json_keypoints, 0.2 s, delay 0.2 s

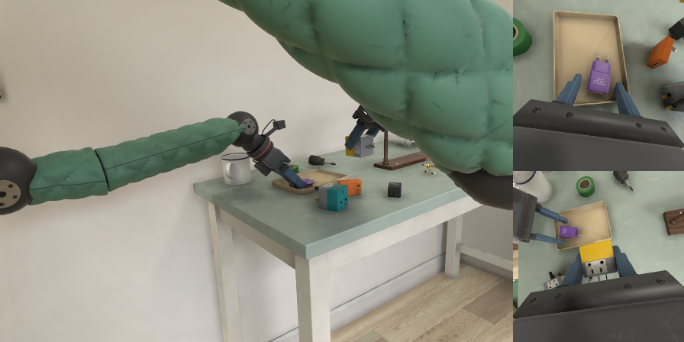R 869 -515 923, 42 47 -78, 75 -67 0, 50. L 866 -349 823, 35 -56 -75, -84 -54 1, 60. Camera -61 -489 1100, 94 25 -25, 23 -97 -8
{"right": {"points": [819.2, -571.0, 1017.1, 843.3, -491.8, 923.5, 895.2, -538.2, 923.5]}, "left": {"points": [823.6, -282.6, 913.2, 832.4, -371.2, 823.4, 899.5, -327.8, 822.8]}}

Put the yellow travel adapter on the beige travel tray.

{"right": {"points": [835.6, -552.7, 1013.3, 863.4, -476.9, 919.7, 907.9, -516.7, 919.7]}, "left": {"points": [818.5, -275.6, 935.4, 819.3, -369.3, 845.6, 902.4, -315.7, 844.9]}}
